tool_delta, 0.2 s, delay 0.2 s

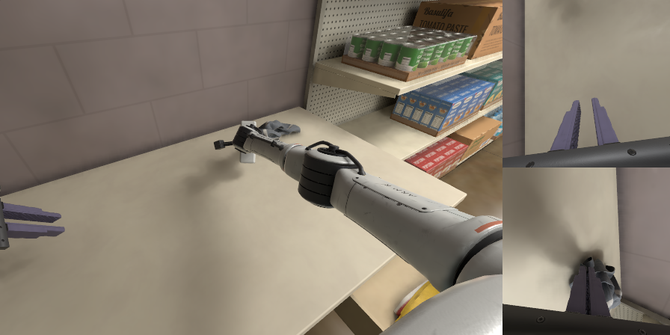R -5 494 767, 3 59 81, 3 -81 59, 3. L -424 419 337, 12 82 56, 49 44 -75, 22. Base. Head -32 38. Camera 1339, 0 62 79, 100 0 0

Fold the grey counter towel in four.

R500499501500500500502 L500500500500500500500 B500500500 E499500
